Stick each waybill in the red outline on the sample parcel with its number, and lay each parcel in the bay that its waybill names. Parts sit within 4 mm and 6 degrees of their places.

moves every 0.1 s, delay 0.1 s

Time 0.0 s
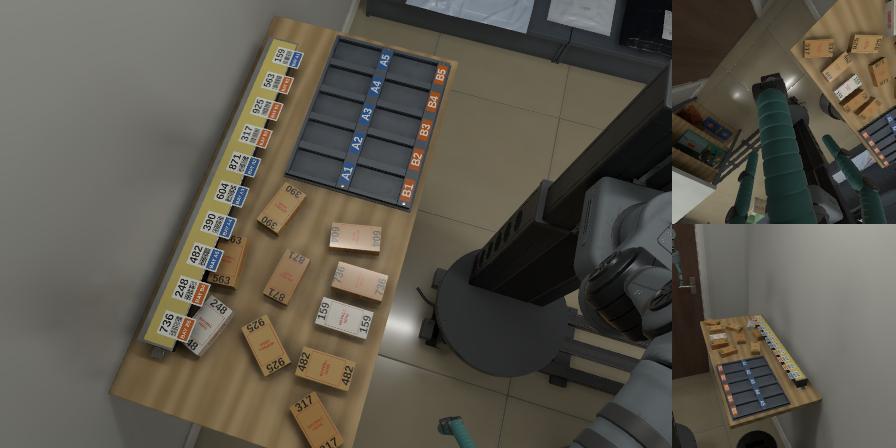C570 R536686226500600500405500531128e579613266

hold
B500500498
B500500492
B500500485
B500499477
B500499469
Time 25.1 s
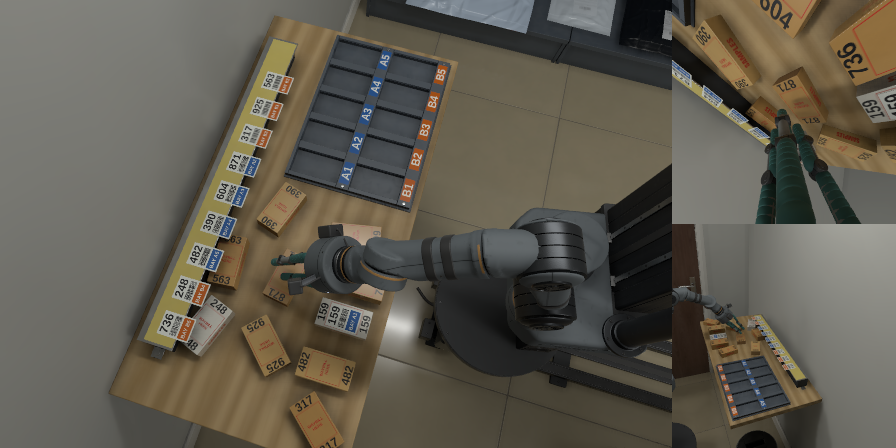C570 R467751323437575520572566477026e567674304

R462500534503500508500
R464504529502500507500
R470508521501500505500
R479509514
R489506505
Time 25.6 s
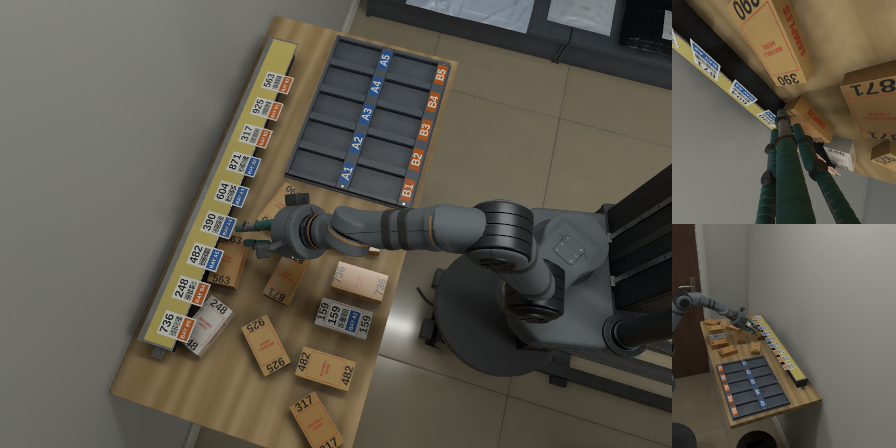C570 R449753338430568523564574479026e553680311

hold
hold
hold
hold
R496505501
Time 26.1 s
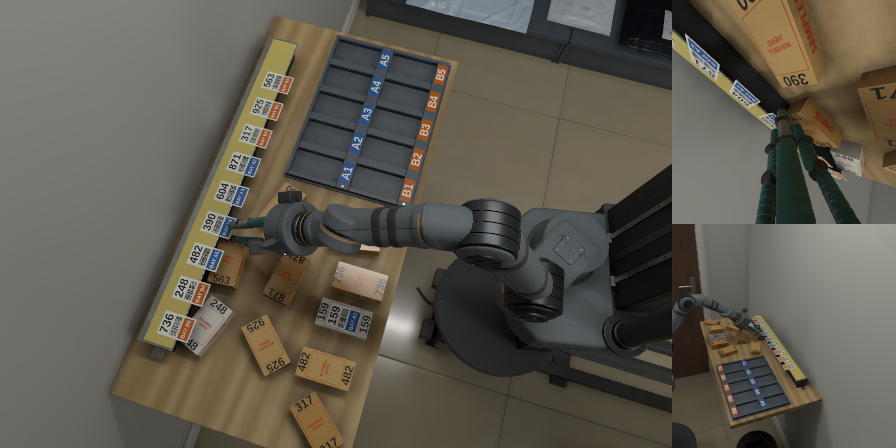C570 R447754339429567523564574479026e553681311

R491508502
R488506504
R488501504
R490495503
R493492502
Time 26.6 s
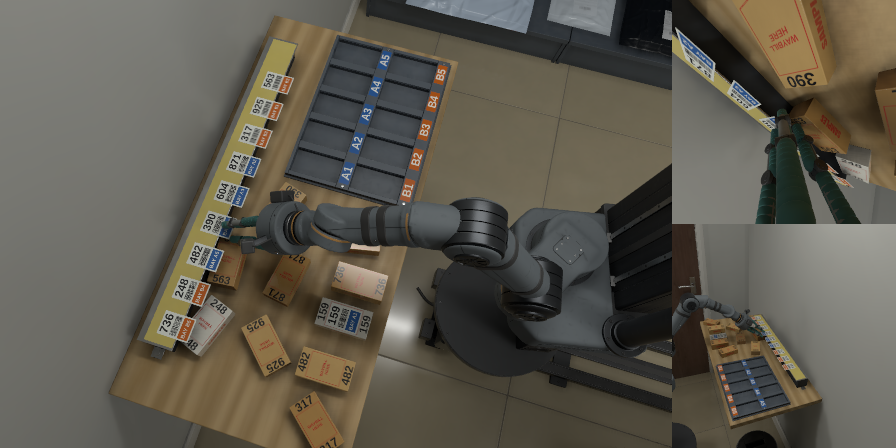C570 R443756340430567523564574479026e548683313

hold
R498499501
hold
hold
R500500500
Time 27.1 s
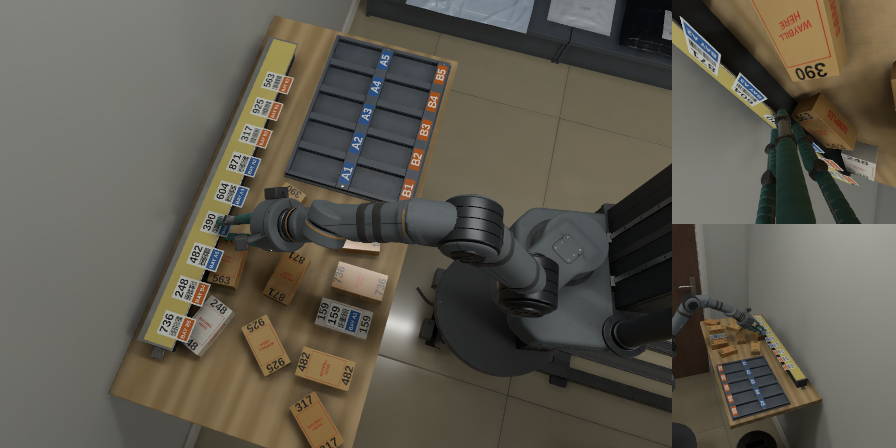C570 R441754341429567523564574479026e547683314

hold
R500500500500500500474
hold
hold
hold
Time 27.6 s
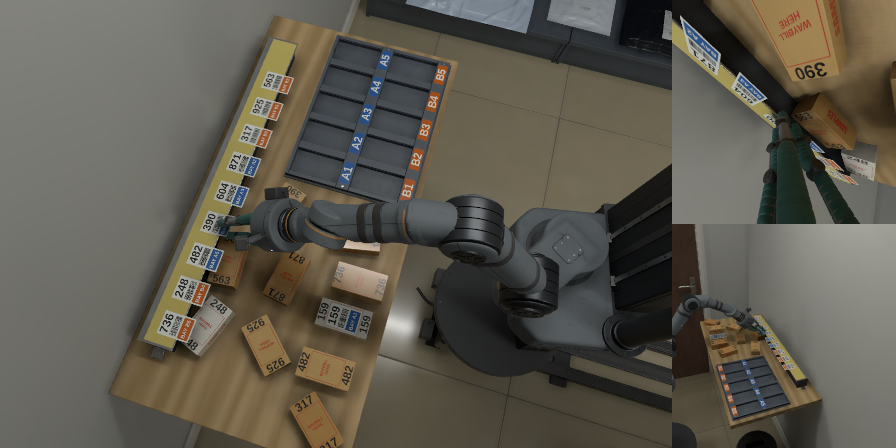C570 R441754341429567523564574479012e547683314

hold
hold
hold
hold
hold
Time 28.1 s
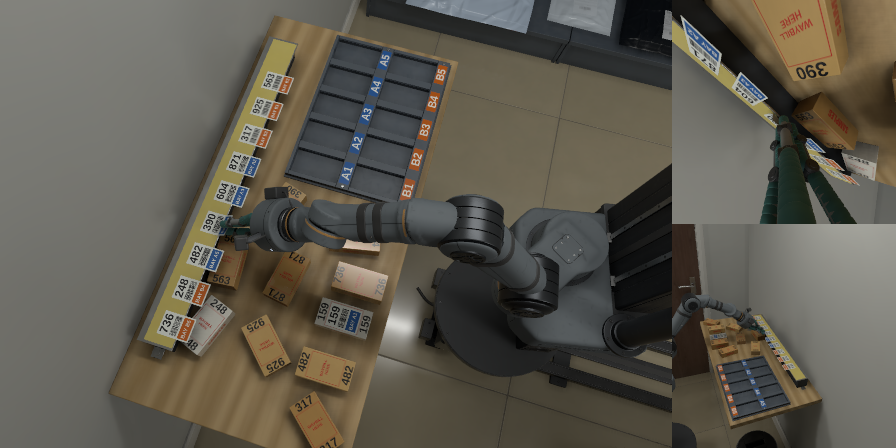C570 R441754341429567523564574479005e547683314

hold
R499493500
R499485500
R501475501
R505473503500498500500
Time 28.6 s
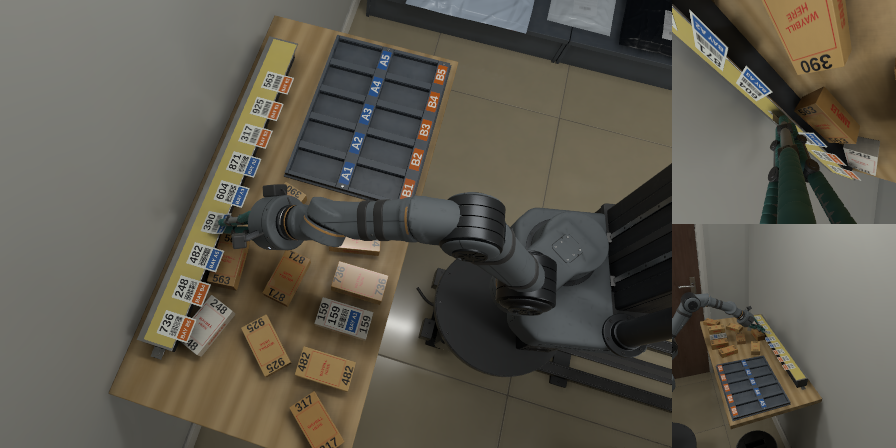C570 R441749341429567523564574479005e549681314

R508479505500493499500
R510488506499487497500
R509495506499483496500
R509498506499481495500
R510500505499480495500
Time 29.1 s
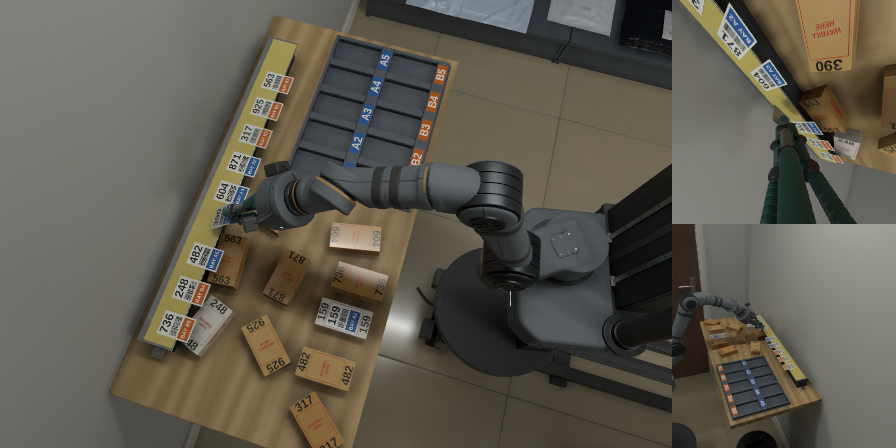C570 R445742343429570510570571492005e553675324

R512501505499480495500
R512501506499480495500
R512501507500480495500
R512502507500480495500
R513503507500481495500
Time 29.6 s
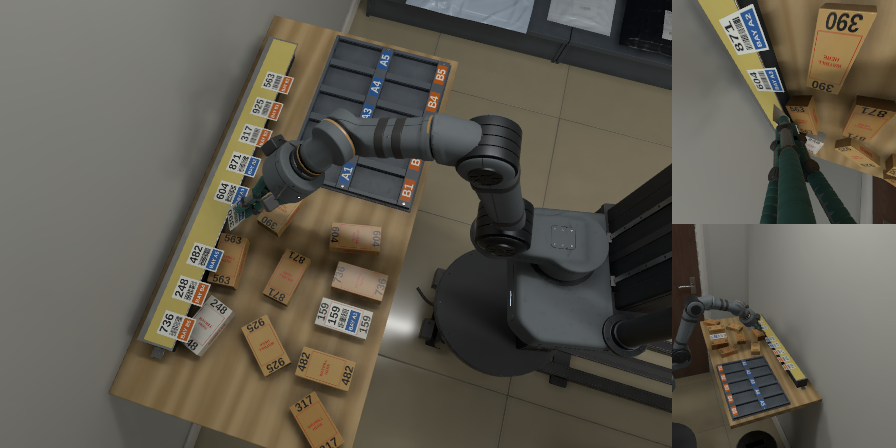C570 R452742347438577484574564521005e554675345

R513503508501481496500
R513503508502481496500
R514503509502481496500
R515504510502481496500
R516504510502481496500
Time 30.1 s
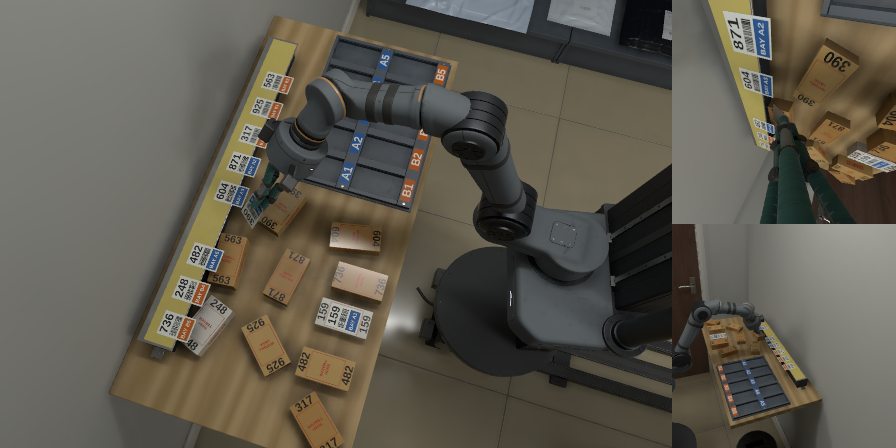C570 R460744351453582467567557548005e551678357

R515504510503481496500
R512505508503481496500
R510507507503483497500
R509511507502487498500
R508514507501493499500
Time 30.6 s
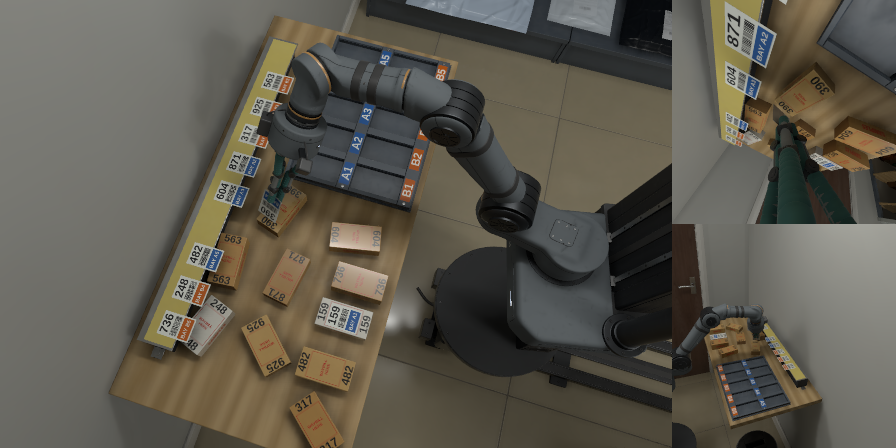C570 R466747356469586459551551569005e544684365

R507515508501497499500
R506513508
R504508506
hold
hold
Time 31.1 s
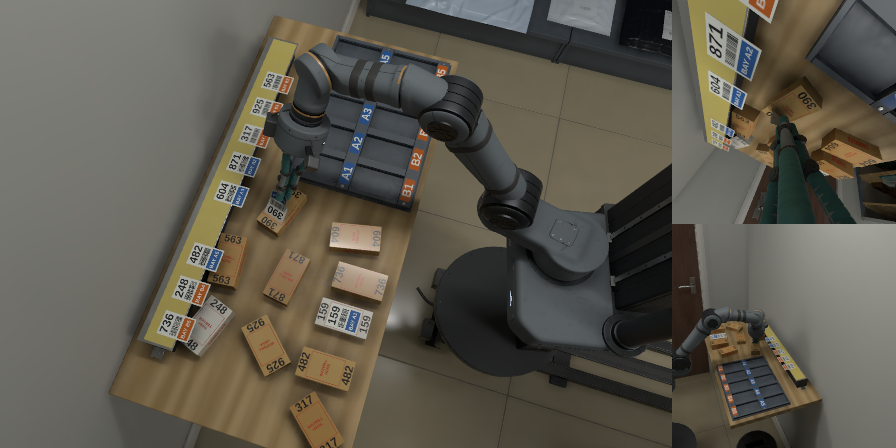C570 R469752359471586459550550571004e545684367

hold
hold
R501503501501501499500
R501506502503501498500
R502508502505501497500
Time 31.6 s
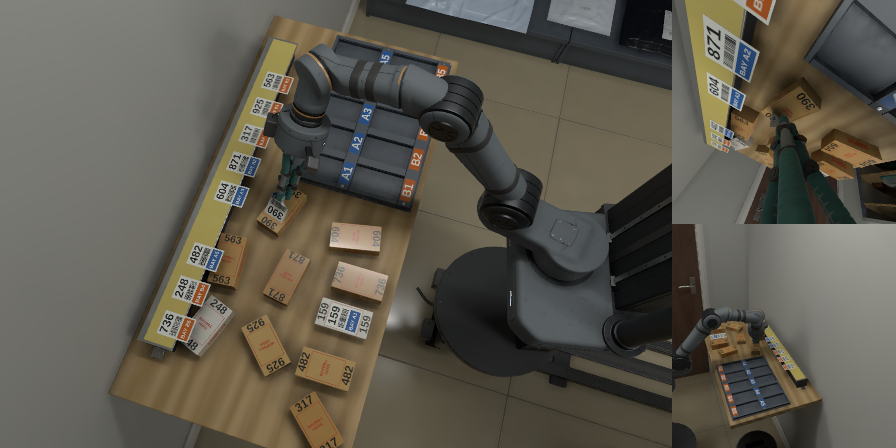C570 R469753359472588461551548571004e545684367

R502508501505501497500
R501507501504500497500
R501507501504500497500
R501508502
R501508501502500499500
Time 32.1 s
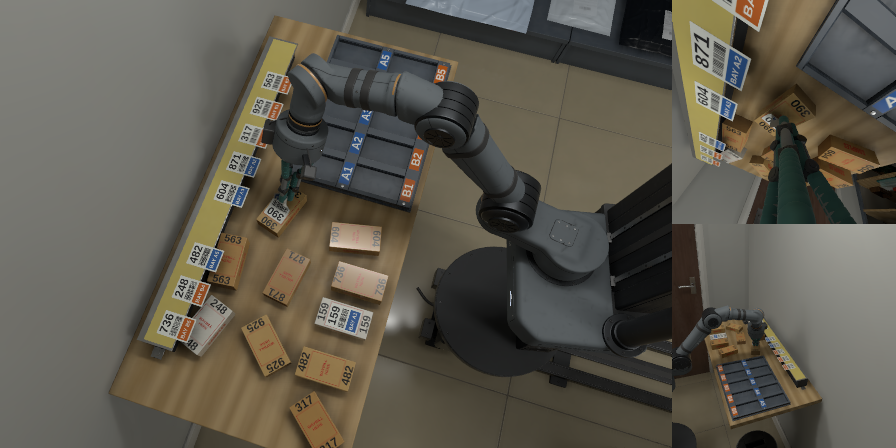C570 R470757360476591467554540574004e543685365

R501508501502500502500
R501509499503500504500
R501505499
hold
hold
